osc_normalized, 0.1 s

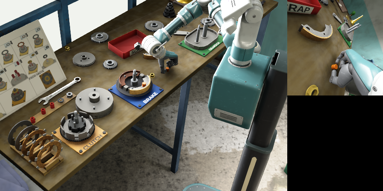R 409 -299 853, -25 4 -97, -18 -98 1, 13, tips 17 27 106, 17 67 108, 6 44 70, -10 40 61, -22 39 56. Base. Camera -75 1145 2044, 29 -69 -67, -91 -42 3

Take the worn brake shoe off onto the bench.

[0.001, -0.001, 0.004, 0.000, 0.000, 0.000, 0.73, 0.000, 0.000, 0.000, 0.000, 0.000, 0.000, 0.000, 0.000, 0.000, 0.000, 0.000, 0.000, 0.005, 0.000, 0.007, 0.000, 0.000, 0.000]
